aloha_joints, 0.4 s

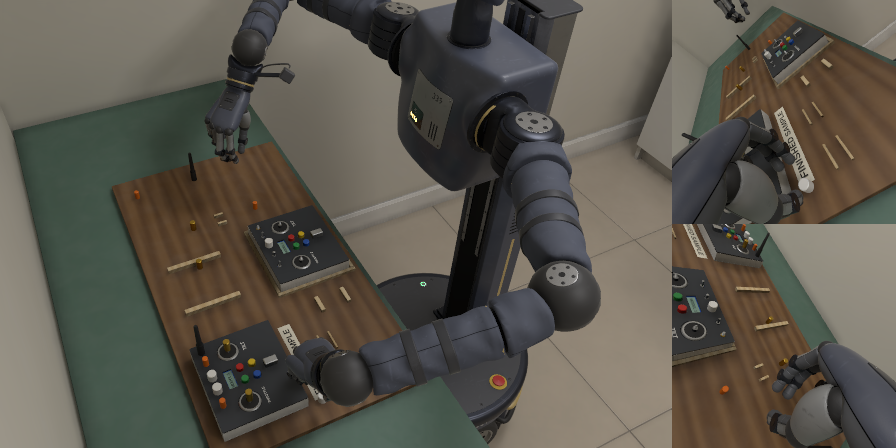R joints 98 73 -98 129 77 -54 25, 453 -215 138, 0 0 -100, 81 59 0, 19, tips 15 30 124, 24 63 125, 7 64 125, -10 40 66, -22 39 59. L joints 93 64 -108 80 137 -69 -89, 512 340 64, 0 -6 -100, 0 100 -6, 28, tips 15 -25 125, 24 -68 126, 7 -69 125, -10 -40 66, -22 -39 59. Torso joints 629. Base. Camera 765 894 1018, -32 -64 -69, -90 44 1
[1.620, 1.117, -1.887, 1.388, 2.382, -1.205, -1.555, 0.30, 0.015, -0.025, 0.125, 0.024, -0.068, 0.126, 0.007, -0.069, 0.125, -0.010, -0.040, 0.066, -0.022, -0.039, 0.059, 1.707, 1.266, -1.711, 2.243, 1.342, -0.936, 0.437, 0.19, 0.015, 0.030, 0.124, 0.024, 0.063, 0.125, 0.007, 0.064, 0.125, -0.010, 0.040, 0.066, -0.022, 0.039, 0.059, 0.629, 0.000, 0.000, 0.000]

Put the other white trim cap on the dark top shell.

[1.597, 1.111, -1.887, 1.380, 2.378, -1.188, -1.568, 0.29, 0.015, -0.025, 0.124, 0.024, -0.069, 0.126, 0.007, -0.069, 0.125, -0.010, -0.041, 0.065, -0.021, -0.039, 0.059, 1.707, 1.265, -1.712, 2.242, 1.343, -0.936, 0.437, 0.19, 0.015, 0.030, 0.124, 0.023, 0.064, 0.125, 0.007, 0.063, 0.125, -0.010, 0.040, 0.066, -0.022, 0.039, 0.059, 0.629, 0.000, 0.000, 0.000]
